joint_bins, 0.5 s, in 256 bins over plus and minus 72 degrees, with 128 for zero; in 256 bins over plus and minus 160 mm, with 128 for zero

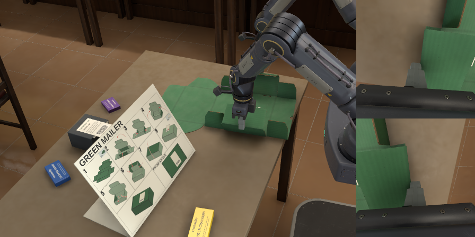R joints 10 41 -12 100 -21 34 -2, 456 -336 88, 0 -1 -100, 0 -100 1, 0. L joints -18 56 4 97 -36 41 50, 459 34 88, 0 1 -100, 0 -100 -1, 0. Torso joints 570. Base. Camera 229 1168 1093, 30 -71 -64, -94 -32 -8

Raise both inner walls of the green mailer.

121 127 127 131 128 129 135 0 123 130 130 123 130 133 131 0 128 128 128 128
